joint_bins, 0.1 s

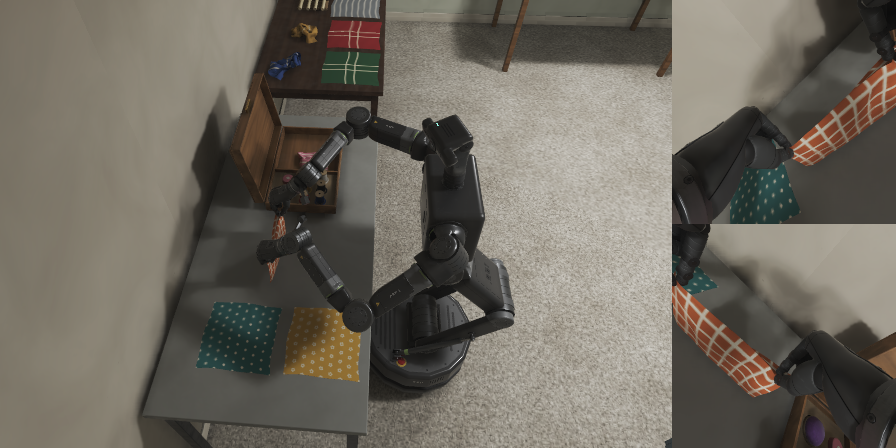R joints 94 29 -97 90 53 -59 63, 606 -78 963, 11 2 -99, 98 18 11, 0, tips 14 38 125, 17 50 125, 6 45 63, -10 43 56, -22 42 51. L joints 62 29 -48 92 38 -77 33, 609 134 962, 11 -3 -99, -97 20 -11, 0, tips 15 -41 125, 17 -53 126, 7 -45 63, -10 -43 56, -22 -42 51. Torso joints 293. Base. Camera 285 1045 2336, 6 -62 -78, -100 -7 -2

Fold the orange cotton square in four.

127 131 128 136 122 126 134 0 128 128 128 128 128 128 128 128 128 128 128 128 128 128 128 124 131 128 135 126 128 131 0 128 128 128 128 128 128 128 128 128 128 128 128 128 128 128 128 128 128 128
